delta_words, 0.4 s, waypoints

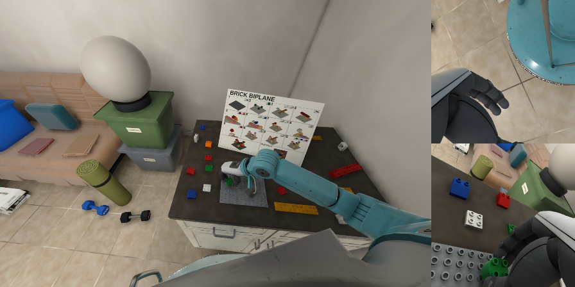R 56 547 297, 0 100 0, -81 0 59, 25, tips 15 25 124, 21 65 125, 4 66 126. L -245 943 -251, 11 72 -68, 21 -69 -70, 52, tips 15 -13 124, 21 -80 125, 4 -80 125. Base. Head -14 47. Camera 1500, 0 73 68, 100 0 0

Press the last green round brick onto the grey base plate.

R left 3 down 6 ccw 1 close 15t500509498i499495499m500496498 L right 0t499500500i500500500m500500500 B500500500
